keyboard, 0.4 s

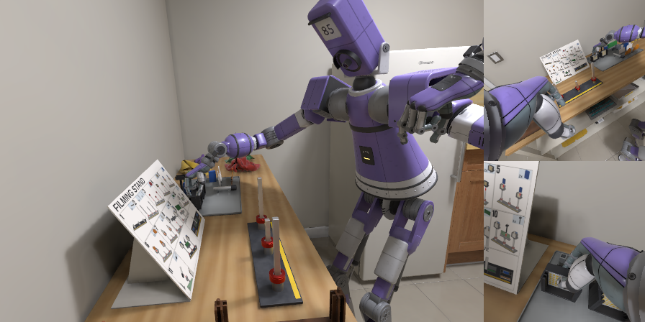R -226 406 1045, 1 91 -42, -100 0 -3, 5, tips 15 34 124, 16 63 125, 6 44 72, -10 40 64. L 381 120 569, 1 97 25, 100 0 -6, 29, tips 15 -16 124, 15 -78 125, 7 -43 74, -10 -40 66. Base. Camera 1283, -2 25 97, 100 6 0

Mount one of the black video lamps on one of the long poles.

R> r20 x5 middle 0 0 -4 ring 0 0 -4
